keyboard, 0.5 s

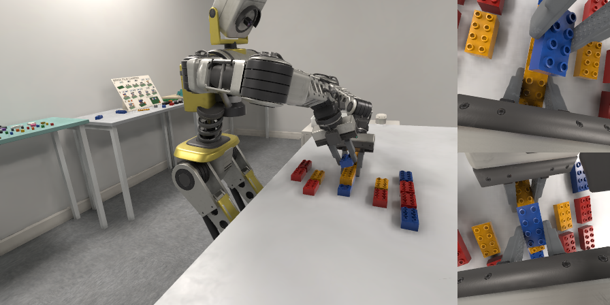R 324 295 764, 43 90 5, 81 -35 -47, 31. L 354 353 801, -27 84 -47, -87 0 50, 31. Base. Camera 373, -2 31 95, 100 7 0

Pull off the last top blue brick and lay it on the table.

R> a83 f5 s35 i7 j11 x10 L> x10
